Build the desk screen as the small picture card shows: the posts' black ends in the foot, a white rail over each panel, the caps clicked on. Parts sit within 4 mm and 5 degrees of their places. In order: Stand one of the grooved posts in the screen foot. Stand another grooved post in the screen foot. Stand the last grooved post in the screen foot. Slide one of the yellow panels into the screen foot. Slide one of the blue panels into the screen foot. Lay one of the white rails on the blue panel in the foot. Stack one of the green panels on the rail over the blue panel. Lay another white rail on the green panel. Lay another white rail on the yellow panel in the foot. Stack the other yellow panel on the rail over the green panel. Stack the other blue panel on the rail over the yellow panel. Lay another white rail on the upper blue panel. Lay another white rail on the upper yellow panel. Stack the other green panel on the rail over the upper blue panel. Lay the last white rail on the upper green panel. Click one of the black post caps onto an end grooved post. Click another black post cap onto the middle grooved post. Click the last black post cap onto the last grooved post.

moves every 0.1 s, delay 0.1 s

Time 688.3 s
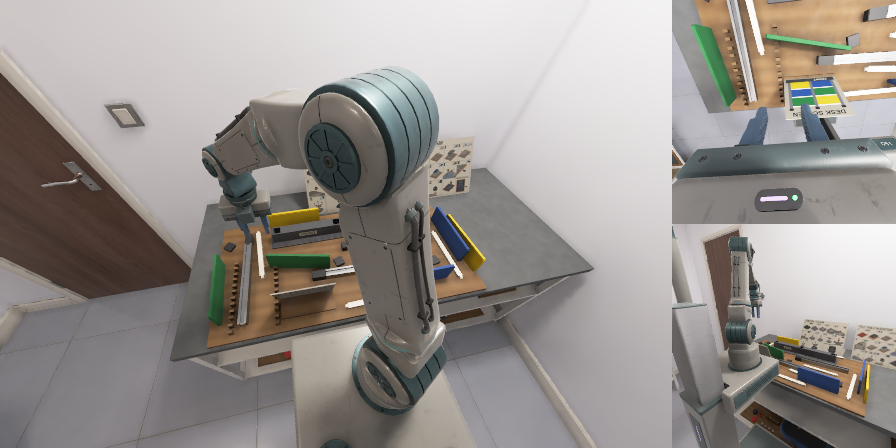C549 R446622344501600499598500520044e509525296 E489549

R462537514
R465540513
R466541513
R466541513500501501500
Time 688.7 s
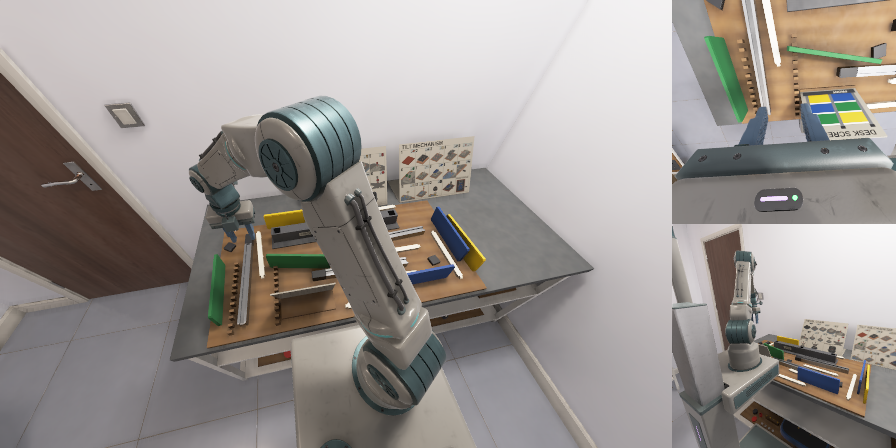C549 R431638349501600499598500520044e494536308 E489549

R466542513
R469543513
R472544511
R479545509
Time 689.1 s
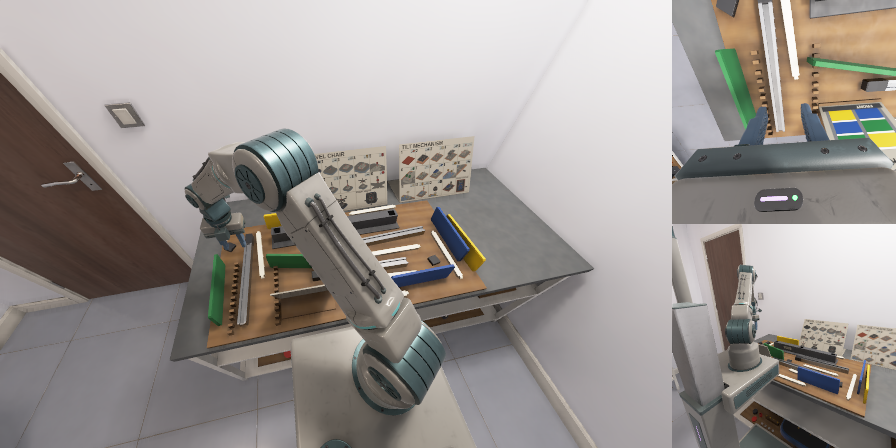C549 R418656354500600499598500519044e481550316 E489549

R485544505
R492539503
R497531501
R500521501
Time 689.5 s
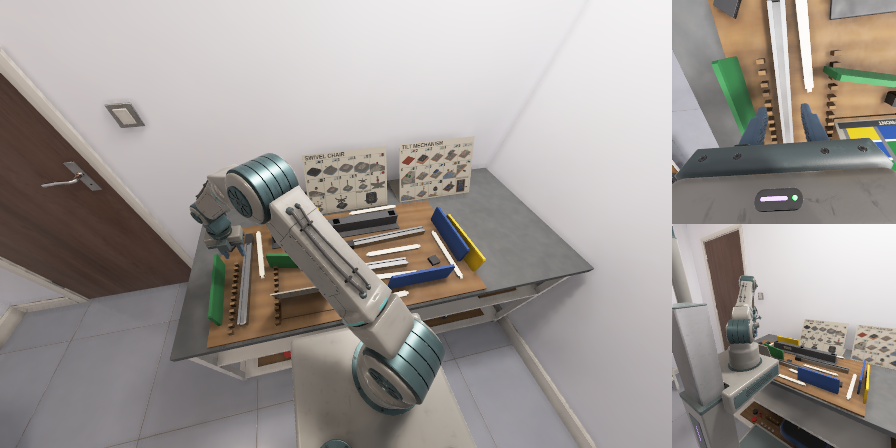C549 R413672356500600499598500519044e474561320 E489549

R501512500
R501505500
hold
R500500500
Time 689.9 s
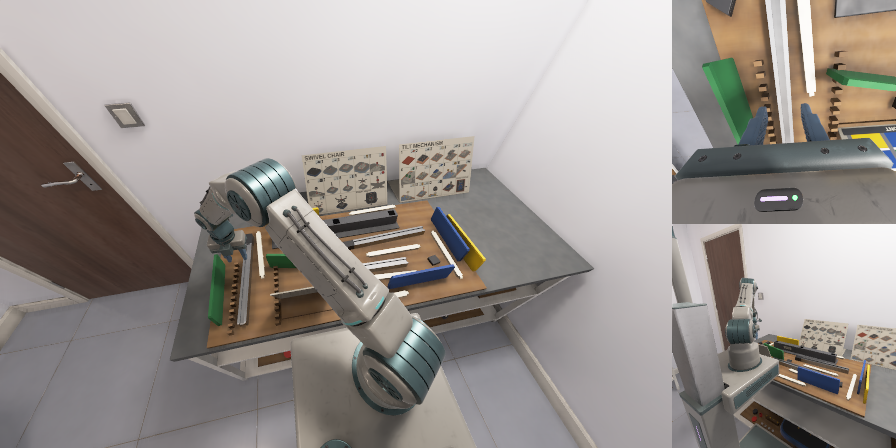C549 R413675356500600500598500519044e473563320 E489549

hold
R500501500
R500505500
R500511500
R500523500
R499533500
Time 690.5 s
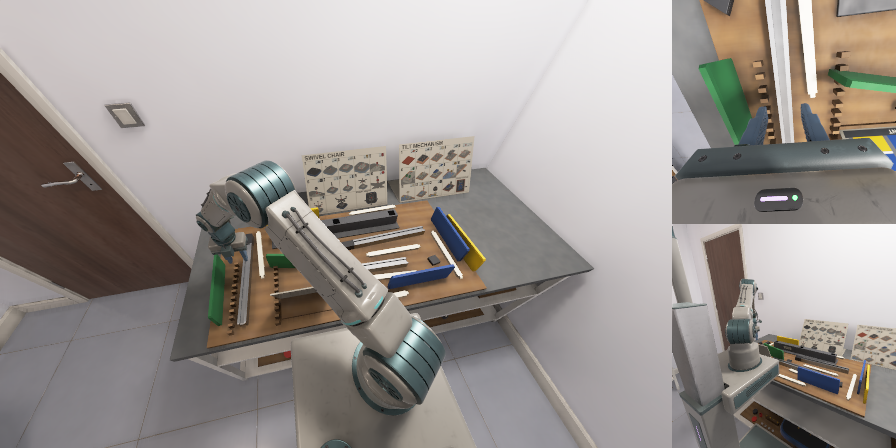C549 R413680356500600500598500519044e471566321 E489549

R499541499501501500500
R499541499
R500537499
R500532501
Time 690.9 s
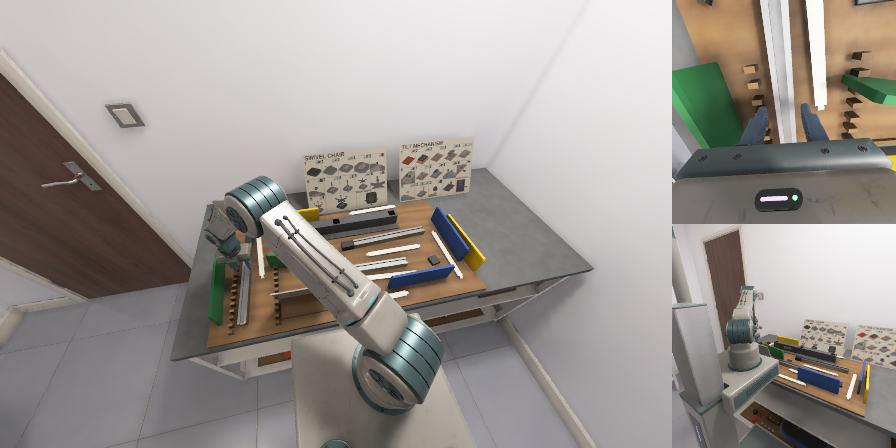C549 R413696355500600500598500519044e467576323 E489549

R500526501
R500520500
R500513500
R500508500
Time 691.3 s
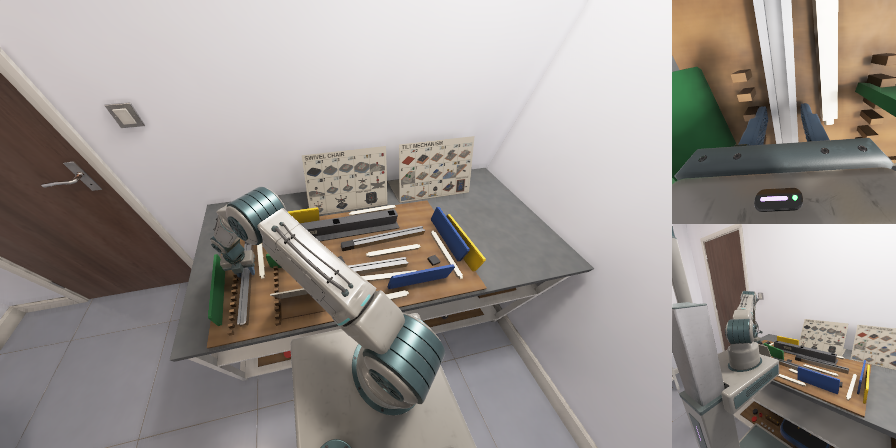C549 R413706356500600500598500519044e464583325 E489549

R500503500
hold
hold
R500500500500500500460
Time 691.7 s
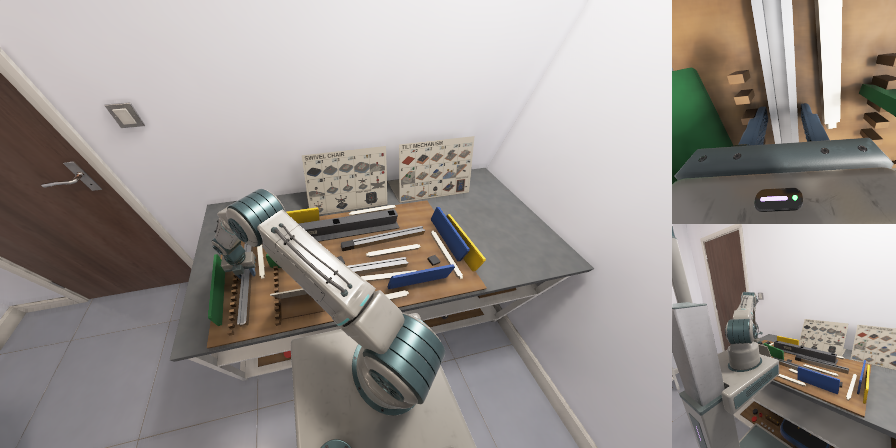C549 R413706356500600501598500519044e464584325 E489549

R500500500500500500460
R500500500500500500460
R500500500500500500490
R500500500500500500490
R500500500500500500490
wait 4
R500495500
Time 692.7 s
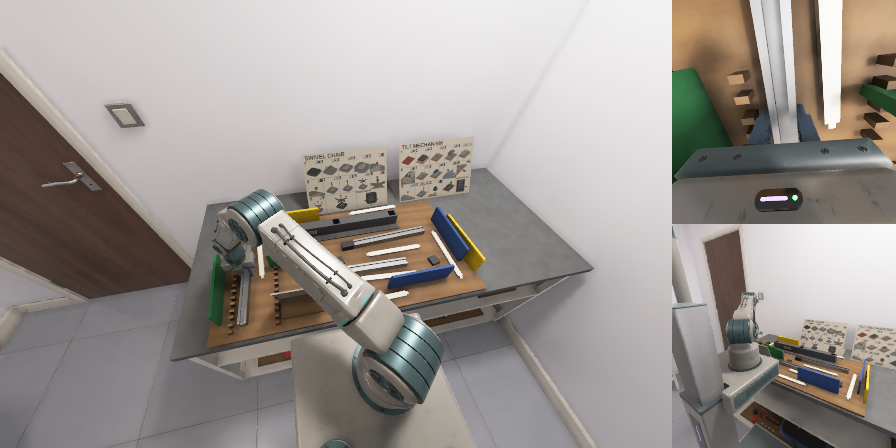C549 R413706356500600501598500519030e464584325 E489549

R500490500
R500479500
R501471500
R501464500
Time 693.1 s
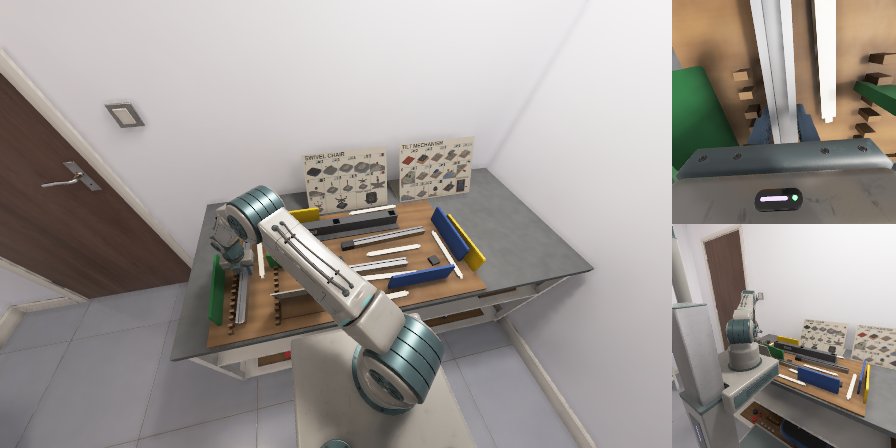C549 R413699355500600501598500519030e466578324 E489549

R501464500499501500500
R501468501497504499500
R503474501494507499500
R503475502491510499500
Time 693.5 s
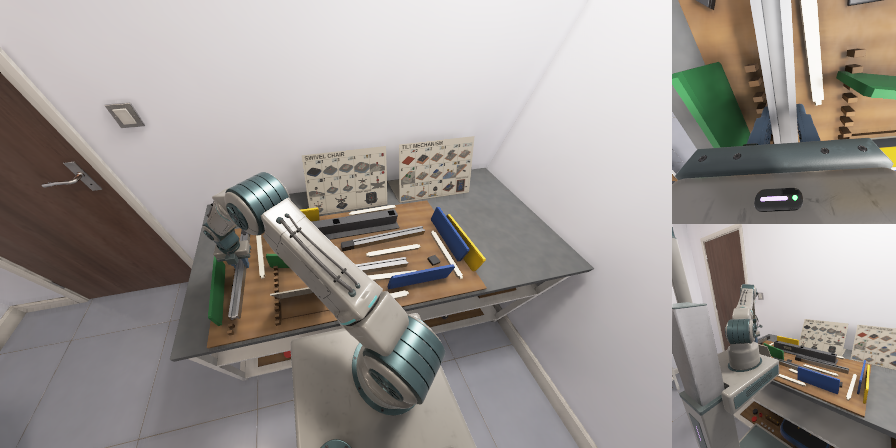C549 R414687356501600496599500513030e470571323 E489549

R504472502490512499500
R506471504489514500500
R506470504488514501500
R508470506487514501500
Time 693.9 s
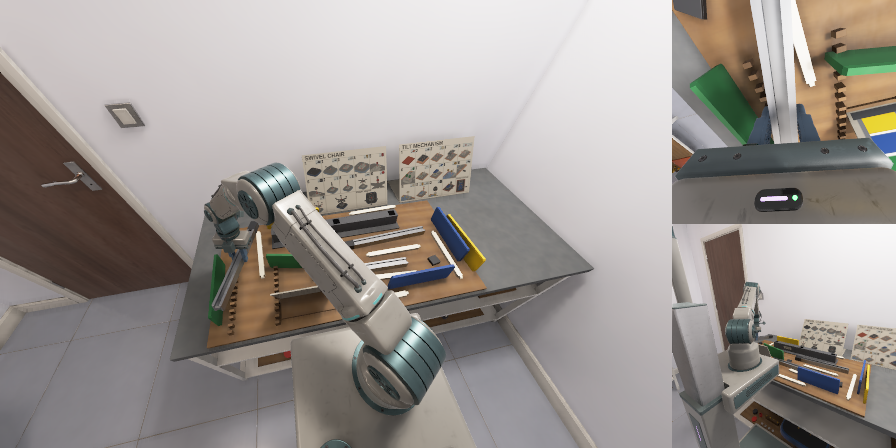C549 R416675357499598480600500495030e476568328 E489549

R508470507487514502500
R509471508487514502500
R509470510487514503500
R510470511487514504500
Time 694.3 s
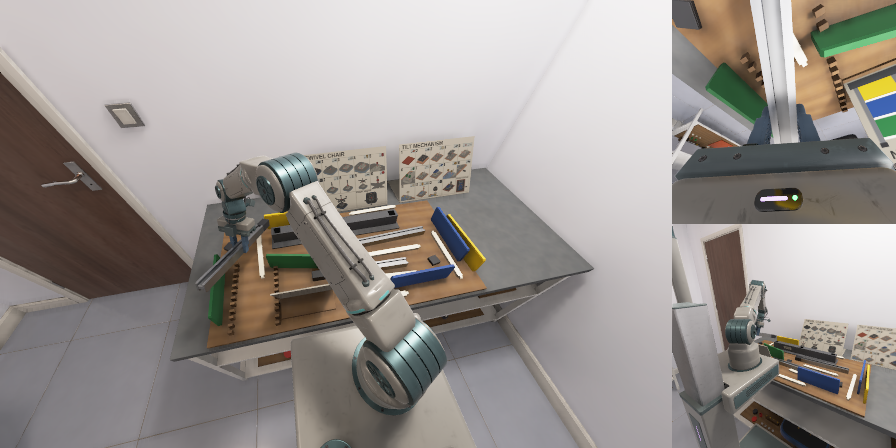C549 R419663360490592463597500475030e484566333 E489549

R510469513487514505500
R511470515487514505500
R512471516487513506500
R512472518487513507500
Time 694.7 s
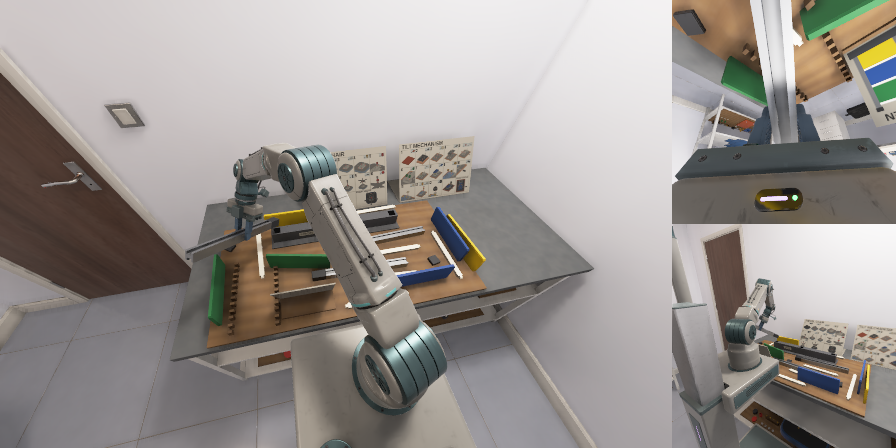C549 R423651366475583449590500456030e493565339 E489549

R512472520488513507500
R512473522488513508500
R511474523488513508500
R511477523489514509500
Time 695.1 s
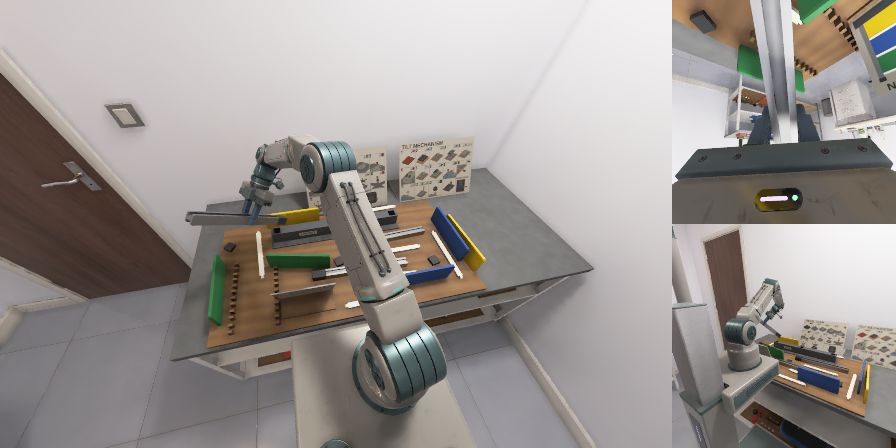C549 R427640375457569442580500440030e503566345 E489549

R510479524490514509500
R509482523490513510500
R507486523490513511500
R506490521490513511500
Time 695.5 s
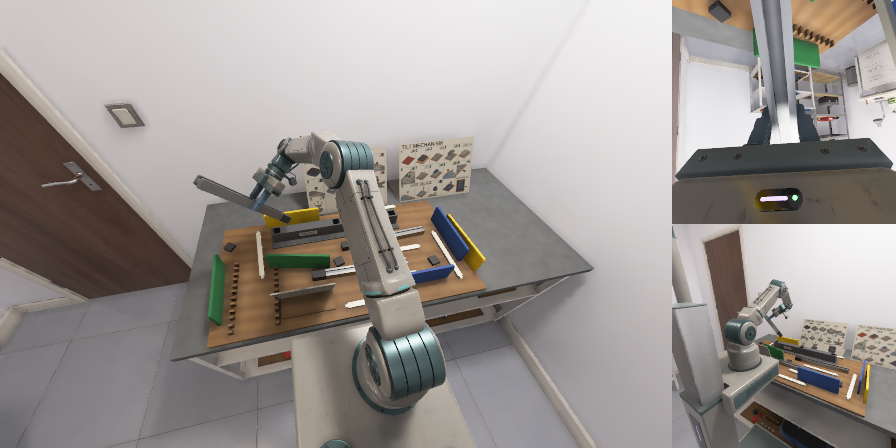C549 R431633384437553443567500426030e513569350 E489549

R506491520491513512500
R505494518492513512500e526509509
R504496517493514512500
R504498515493514512500
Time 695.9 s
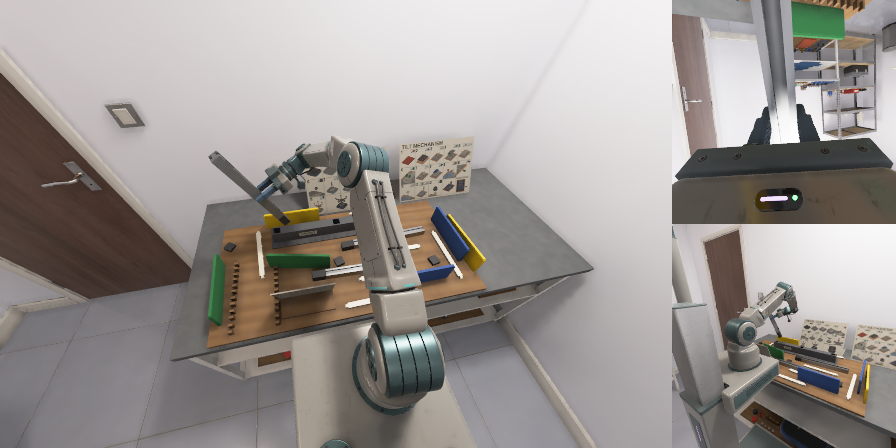C549 R433630392420534451552500414030e522572354 E489549

R503500514493513513500
R503502513494513513500
R503504512495513513500
R503504510496512512500
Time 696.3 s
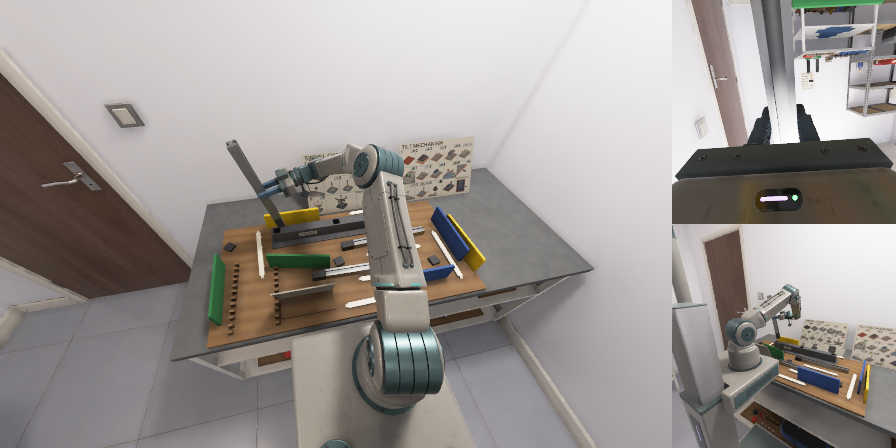C549 R434631398407514466535500406030e531577356 E489549

R502505509497510511500
R501506507498508508500
R501507505498506506500
R501508502
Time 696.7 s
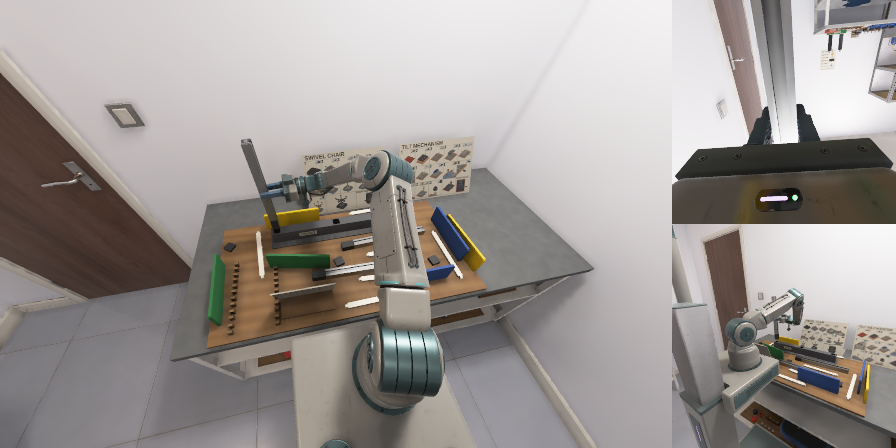C549 R434634401403501477523500403030e537582358 E489549

R501509500
hold
R500501499500500501500
hold
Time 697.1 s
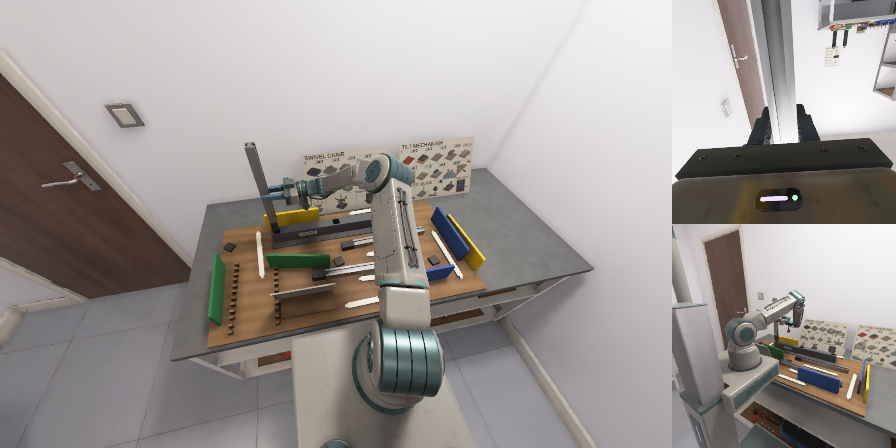C549 R434636401403500478522500403030e537585359 E489549

hold
R500499500
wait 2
R501498500
hold
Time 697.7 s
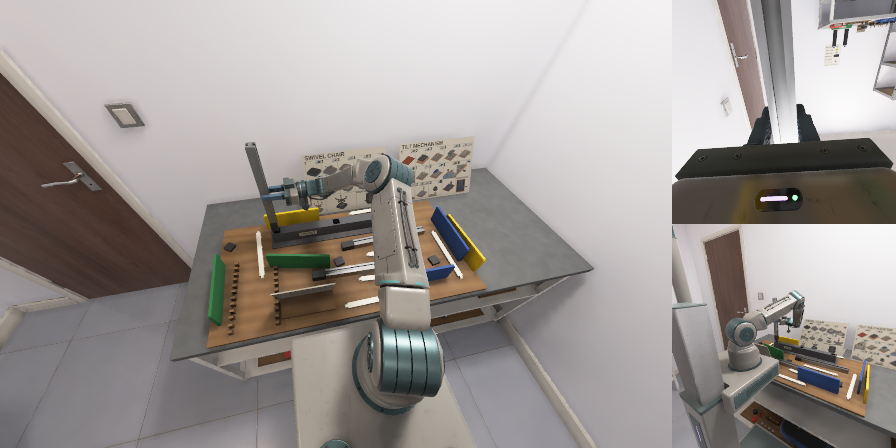C549 R434636401403499478522499403030e537585359 E489549

hold
hold
R500503500
R501506501
R501507501
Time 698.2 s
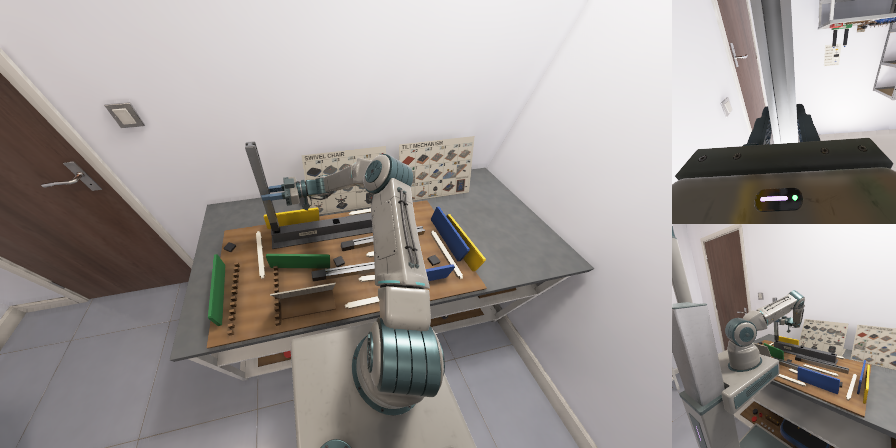C549 R434637401403500478522500403030e537586360 E489549

R501507500
R500507499
R500507499
R500504500
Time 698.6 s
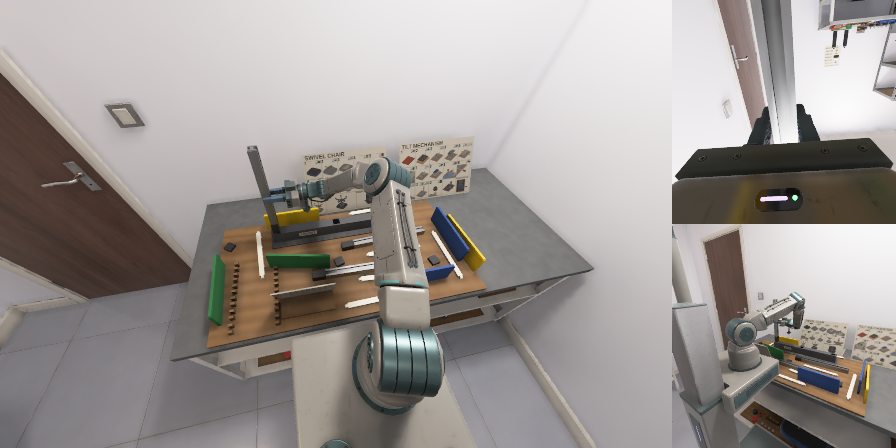C549 R435640402403499478522499403030e537588360 E489549

hold
hold
hold
R500502500
R500506500
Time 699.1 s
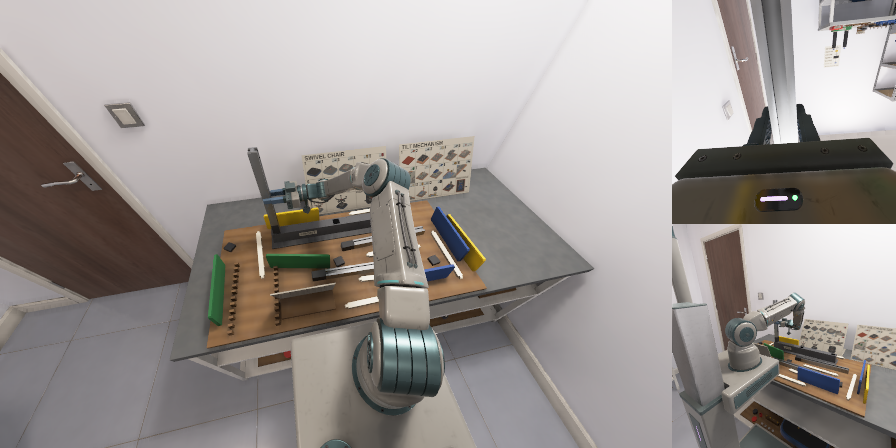C549 R435641402403500478522499403030e537589360 E489549

R499513500501501499500
R499517500
R500520500
R500521500
